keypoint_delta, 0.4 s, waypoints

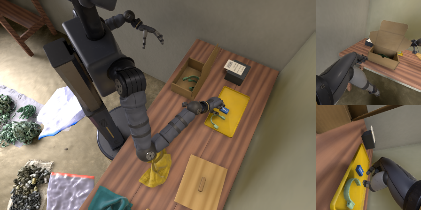R 314 1048 504, 58 79 -20, 52 -18 84, 10, tips 15 29 125, 15 64 126, 7 43 74, -9 40 66, -21 39 60. L -57 967 928, 21 66 -72, -98 14 -15, 96, tips 15 12 123, 21 -106 124, 4 -106 125, -13 -107 122, -28 -105 102. Base. Camera 1915, -2 89 46, 100 3 0

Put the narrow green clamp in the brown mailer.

R510548492502499505497500498t501500500i500500500r500500500l500500500 L500500500 B500500500
